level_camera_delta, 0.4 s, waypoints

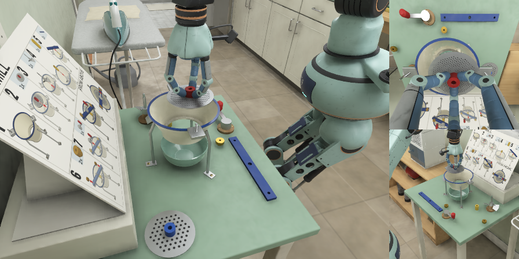R -4 295 515, 0 100 0, -22 0 -98, 17, tips 0 -17 145, 14 8 145, -15 8 145. Camera 1263, 1 62 78, 100 -2 0

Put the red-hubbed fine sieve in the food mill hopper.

R493523516501496500485t500517491i478488486m523488485
